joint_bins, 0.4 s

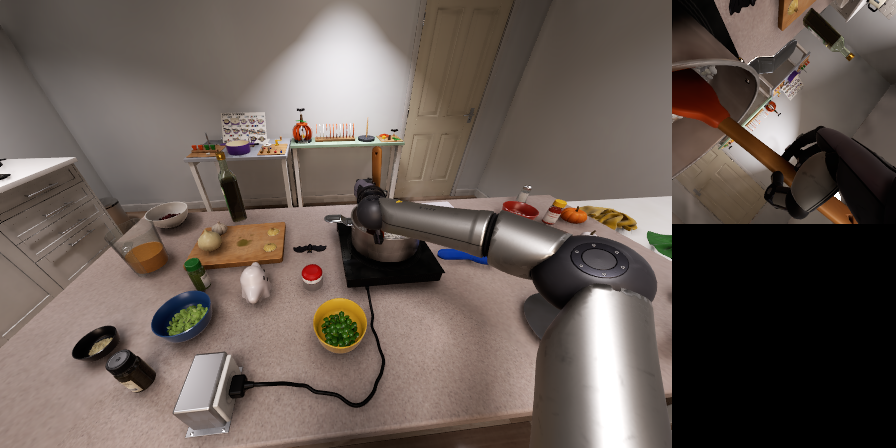R joints 125 35 54 90 -150 -52 15, 694 -183 1181, 67 -72 -18, 73 68 -1, 7, tips 14 25 91, 15 52 91, 5 38 53, -8 37 47. Torso joints 776. Base. Head -6 35. Camera 139 -10 1466, 81 -8 -58, -10 -99 0

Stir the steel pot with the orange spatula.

110 109 124 63 141 169 113 0 128 128 128 128 128 128 128 128 128 128 128 128 128 128 128 128 128 128
